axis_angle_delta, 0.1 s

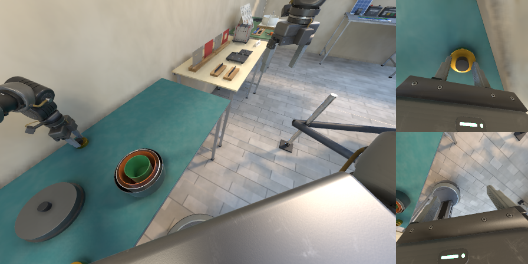R 493 -430 348, 0 0 -100, 0 -100 0, 110. L 658 432 29, 0 0 -100, 100 3 0, 48. Base. Camera 123 -22 559, 61 -18 -77, -29 -96 0

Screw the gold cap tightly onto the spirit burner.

left position: 0.0 0.0 0.0; gripper: 0.8
base: 0.0 0.0 0.0
